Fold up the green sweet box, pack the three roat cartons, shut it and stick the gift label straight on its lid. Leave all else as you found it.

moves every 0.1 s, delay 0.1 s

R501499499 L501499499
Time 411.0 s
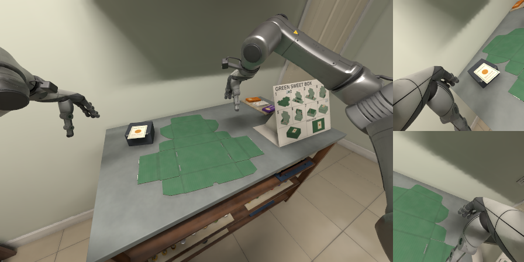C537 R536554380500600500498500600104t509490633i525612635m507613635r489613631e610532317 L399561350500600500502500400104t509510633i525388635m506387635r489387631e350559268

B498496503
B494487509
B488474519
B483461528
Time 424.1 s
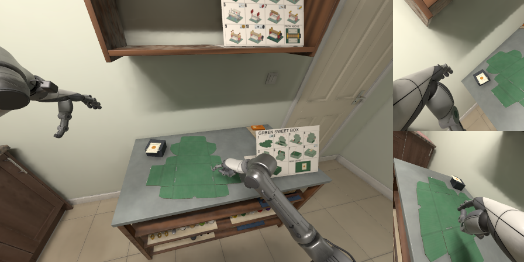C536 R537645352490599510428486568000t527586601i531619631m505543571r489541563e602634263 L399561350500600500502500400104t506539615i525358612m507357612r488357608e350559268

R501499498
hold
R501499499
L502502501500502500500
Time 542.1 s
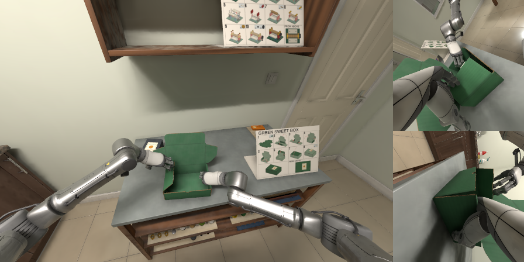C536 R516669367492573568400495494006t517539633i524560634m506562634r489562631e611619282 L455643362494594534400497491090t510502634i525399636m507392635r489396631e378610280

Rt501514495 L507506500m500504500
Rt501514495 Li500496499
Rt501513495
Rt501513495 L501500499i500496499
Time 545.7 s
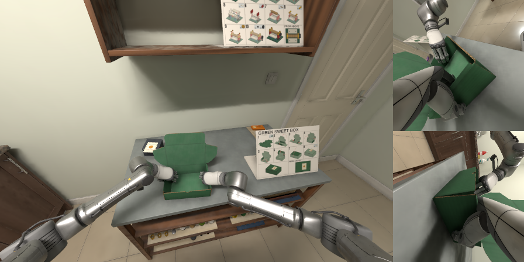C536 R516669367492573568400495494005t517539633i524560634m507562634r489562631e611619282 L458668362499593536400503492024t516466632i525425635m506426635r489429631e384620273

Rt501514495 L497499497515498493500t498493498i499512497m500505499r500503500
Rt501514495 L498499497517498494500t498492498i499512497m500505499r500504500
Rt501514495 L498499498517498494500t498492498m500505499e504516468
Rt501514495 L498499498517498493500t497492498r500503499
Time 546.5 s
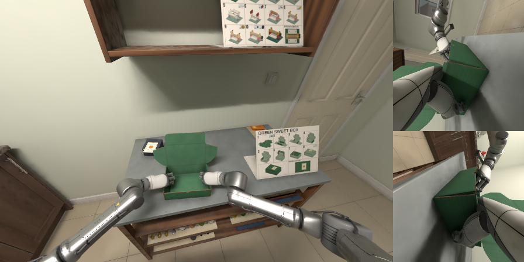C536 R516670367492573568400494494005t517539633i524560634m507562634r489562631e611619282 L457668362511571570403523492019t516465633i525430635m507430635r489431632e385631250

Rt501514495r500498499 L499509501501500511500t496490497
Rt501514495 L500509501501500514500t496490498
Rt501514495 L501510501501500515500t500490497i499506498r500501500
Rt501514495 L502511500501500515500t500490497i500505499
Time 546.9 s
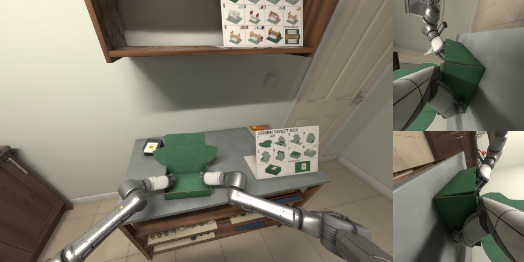C536 R516670368492572568400495494005t517539634i524560634m507562634r489562631e611619283 L457669362501572569401509492011t517462633i524436634m507435634r489435630e389632253

Rt501514495 L501510500502500511500t500490497i500505499
Rt501514495 L501509500t500491497m500501500r500501500
Rt501514495r500498500 Lt500490497
Rt501514495 Lt500490497
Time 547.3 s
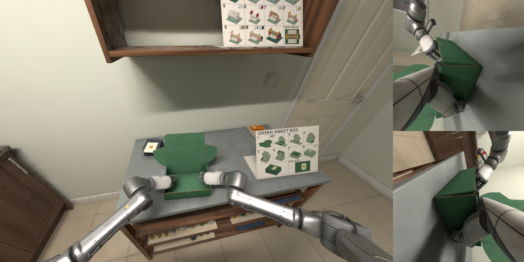C536 R516670368492573568400495494005t517539634i524560634m507562634r489563631e611619283 L457669362492572569400497492007t517461632i524439633m507436633r489435631e391633255

Rt501514495 Lt500490497m500501500r500501500
Rt501514495r500497499 L500507500503500500500t501485495i499506498m500502500r500502500
Rt501514495 L500503500503500497500t503472488i498513495m499506498r500504499
Rt501514495 L500499500504500494500t504467484i498516493m499507497r500504498
Rt501514495 L500497500504500491500t504465482i498517492m500507497r500504499
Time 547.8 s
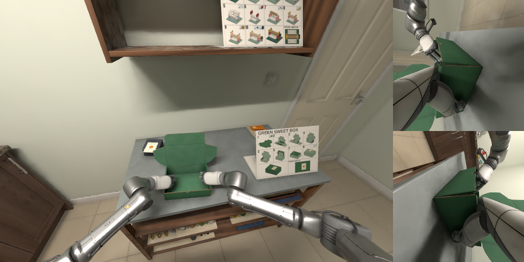C536 R516670368492573568400495494005t517539634i524560634m507562634r489562631e611619282 L456669362493573568400499491004t517460632i524440633m506439633r489438630e390633253

Rt501514495 L500495500504501488500t504464481i498518491m500507497
Rt501514495 L499496499504501486500t504464481i497518492m500508497
Rt501514495 L499497499505502486500t504463481r500505498e487493494
Rt501514495 L499498499504502490500t505463480i495516492
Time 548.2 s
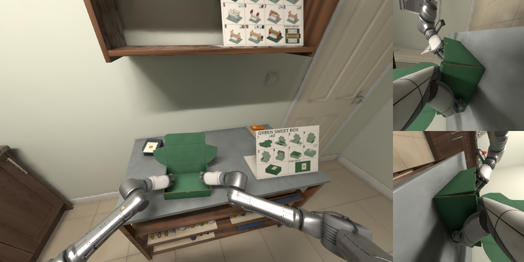C536 R516669367492572569400495494005t517539634i524560634m507562634r489562631e611620281 L456668362503572569402514490004t517460633i525442633m507439634r489437631e388632250

Rt501514495 Lt505462480r500507497
Rt501514495 Lt505462480
Rt501514495 L500498499t505462480i495515493
Rt501514495 L500499499t504466483i494512494m499507496r499507497
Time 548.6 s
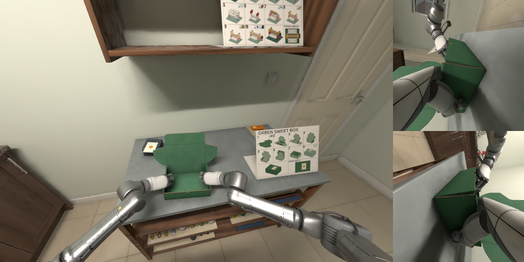C536 R516669367492572569400495494005t517539634i524560634m507562634r489562631e611620281 L456668362507571570402519490004t517461633i528443633m507439634r490436631e387632250

Rt501514495 L500502499503502501500t503473488i495509496m499505497r499506498
Rt501514495 L500506499503502503500t503478491i496506497m499503498r499505498
Rt501514495 L501509500502503507500t502482493i499505498m500502499
Rt501514495 L501511500502503512500t502484494i499504498r500504498
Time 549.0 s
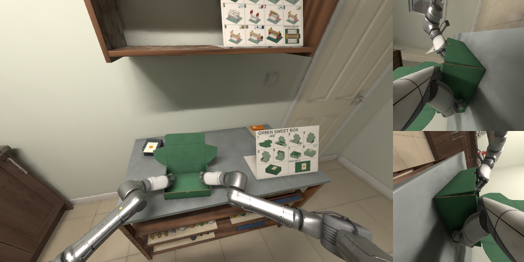C536 R516670368492572568400495494006t517539634i524560634m507562634r489562631e611620282 L456669363502573569401511491005t517460633i524441634m506438634r488437631e388633251

Rt501514495 L502512499503502514500t501487496m500502500r500502499
Rt501514495 L502513499503501513500t501489497i499504499m500501500
Rt501514495 L501512499503500509500t500490497i500504499
Rt501514495 Lt501490497i500503499
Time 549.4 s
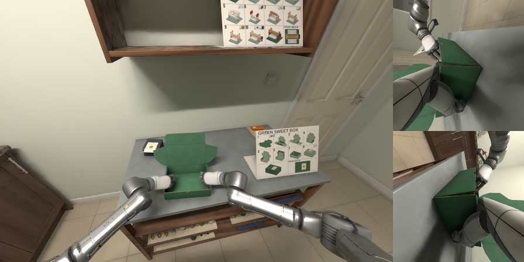C536 R516670368492573568400495494006t517539634i524560634m507562634r489562631e611619283 L457670363493572569400498492006t517461633i524439634m507438634r488438630e391634254

Rt501514495 L500511500t500491497
Rt501514495 Lt500491498
Rt501514495 Lt500491497r500499500
Rt501508498i500497499m500499500r500499500 L500510500t500495499i500501500
R501506498t500501500i500499500m500499500r500499500 L500509500t500499500i500500501r500500501
R501505498t500499500i500501500m500501500r500501500 L500508500t500500499i500499500m500499500r500501500
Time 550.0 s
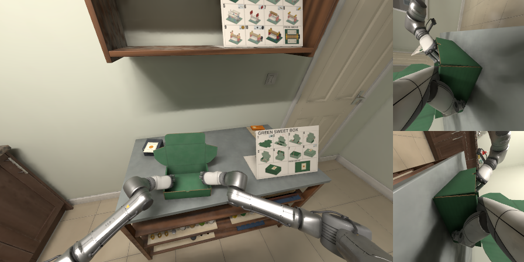C536 R516670368492573568400495494007t517538634i525560634m507562634r489562632e611619283 L457670363493573568400497492007t517462634i524439635m507439634r488437631e391634255

R501504498 L500506500t500500499r500499500
R501501498t500500499i500501500m500502500r500502500 L499503500t500500499i500499499m500498500
R501497498t500499500i500502500m500502500r500502500 L499499499t500501500i500498500m500498500r500498500
R501488498t500498500i500502500m500503500r500502500 L500490499t500502500i500497500m500497500r500497500
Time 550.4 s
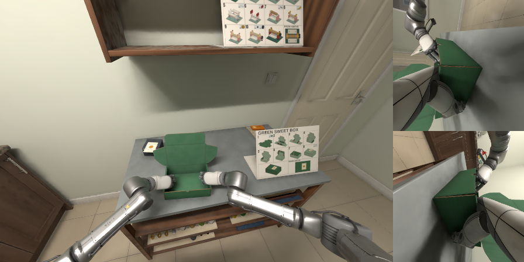C536 R516668367492572569400495494011t516536634i525562634m507564634r489564632e611619281 L457669362492572569400497492011t516463633i524437634m507436634r488436631e391633253

R501475498t499494500i500506500m500506500r500507500 L500477499503500501500t499506501i500493501m500492501r500492500
R501469497498500500500t500497500i500503500m500503500r500504500 L500469498499499500500t498510501i500489501m500489501r500489500e496494508
R501473495490501499500t499495500i500506501m500505501r500507500 L499472497491498498500t498512501i500487501m500488501r500488501e495491516
R501480495484502498500t499493500i500509501m500508501r500507500 L499478496484497497500t498510500i500489500m500490500r500490501
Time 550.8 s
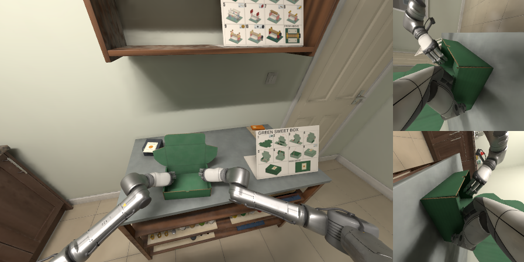C536 R516658366493577563400495495022t515531634i525568635m507570635r489571632e615613285 L456659361492577563401498490035t514475634i524424635m507424635r488423631e389632256

R501482495481503498500t498490500i500512501m500511501r500510500 L498482496482496496500
R501483495480503498500t498489500i500512500m500512500r500510500 L498482495481496496500
R502482494480503498500t498489500i500511500m500511500r500511500 L498482494481496496500
R504481494481503498500t500500501i500499500m500499500r500499500 L499481495481496496500t501496500i500502500m500503500r500504500
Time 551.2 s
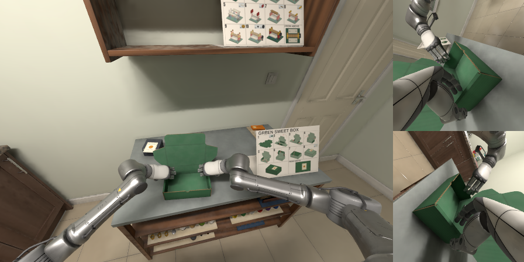C537 R517652363498592540400497501050t513518634i525583635m507584635r489584632e617600296 L456652358494591540401500485043t514479634i524420635m507419635r488419632e386626266

R508480495481505498500t500501500i500499500m500499500r500499500 L497482496481495496500i500504500m500505500
R517479498484508499500t500498500i500503500m500502500r500502500 L494483497483492495500
R530476502489513500500t499492500i500509500m500508500r500508500 L489484498487488495500t500498500i500500501m500499500
R540474504493518500500t498490500i500511500m500510500r500510500 L485486499490485495500t500494499i500502500m500501500
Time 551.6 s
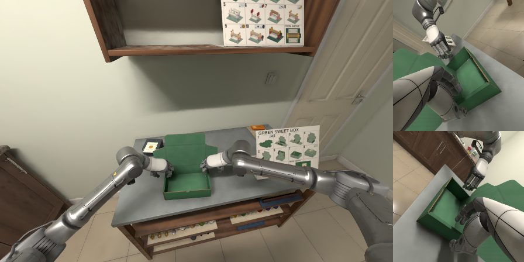C537 R526643362503598522401499515056t513515634i525587636m507587635r489587632e621589300 L453646356496598519404502472036t515474634i525423636m507423635r488423632e385621272

R544473505495519501500t498489500i500510500m500511500r500511500 L483486500491484495500t500500501i500501500
R542474510496519501500t498489500i500510500m500511500r500511500 L482487501491483495500t500498500i500502500e499500499
R537476520496519501500t498489500i500510500m500511500r500511499 L482487501491483495500t500503500e500500499
R533477530496519501500t498489499i500511500m500511500r500511499 L481488501492483495500
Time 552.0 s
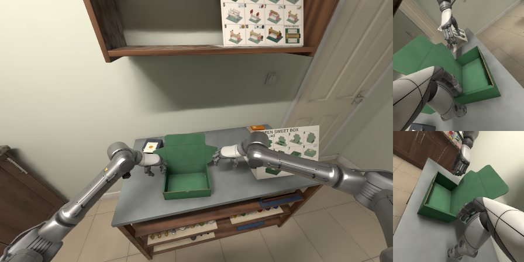C536 R543633368506599514409499542084t510501634i525601636m507601635r489602631e629581294 L445641357501600506414504449033t515473634i524425635m507425635r488423632e383621271

R530477536496519502500t498490499i500511500m500511500r500511500 L481488502492483496500
R529478537496519502500t498490499i500510499m500511500r500510500 L481488501492484496500
R528477537497519502500t499490497i500509497m500510498r500510498 L482487501492484495500
R527479534498518502500t499489495i500509495m500510495r500510495 L482487500492483495500
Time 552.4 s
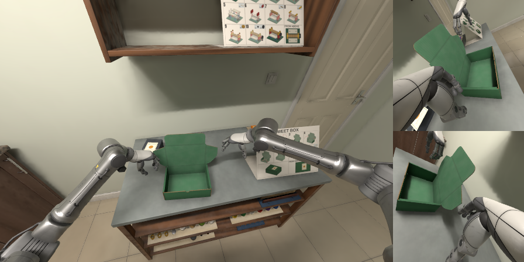C537 R554625381505600507422500562104t509489633i525613635m507614635r489614631e629576296 L439636357507600496427502432034t514475634i524425636m507425635r488423632e382620270

R522482529498515501500t499492495i500511494m500508495r500509495 L484487500493483494500
R516488520499511501500i500511494r500505497 L486488500495483493500
R507493509i501508495 L488488500496483492500
L489488500497483492500
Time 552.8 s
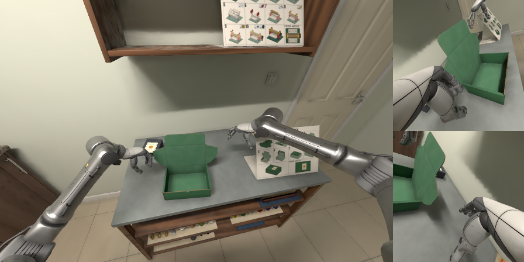C537 R561620390504600504433500574104t508481628i525620632m507622630r488622626e628574299 L433631357520597491448502414034t514475634i524425636m507425635r488423632e381620267

Ri501504497 L490488500498483492500
Ri500504497 L490489500498482492500e507509493
Ri500504497 L489489499497482492500e508509494
Ri500504497 L489488500497483492500
